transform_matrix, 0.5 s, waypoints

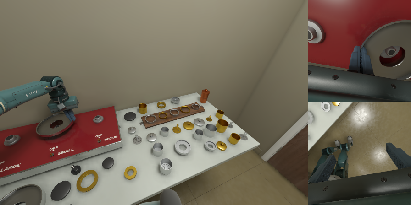R 358 -401 384, 0 0 -100, 0 -100 0, 110. L 533 490 112, 0 -1 -100, -46 89 0, 2. Base. Camera 116 9 571, 79 8 -60, 11 -99 0
right matrix: 1.000 -0.002 0.000 0.358 -0.002 -1.000 0.002 -0.401 0.000 -0.002 -1.000 0.384; gripper: 0.110
left matrix: -0.889 -0.457 -0.004 0.533 -0.457 0.889 -0.005 0.490 0.006 -0.003 -1.000 0.112; gripper: 0.002
base: 0.000 0.000 0.000

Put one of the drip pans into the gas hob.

right matrix: 1.000 -0.002 0.001 0.358 -0.002 -1.000 0.002 -0.401 0.001 -0.002 -1.000 0.384
left matrix: -0.889 -0.458 -0.005 0.529 -0.458 0.889 -0.003 0.489 0.006 0.000 -1.000 0.079; gripper: 0.000
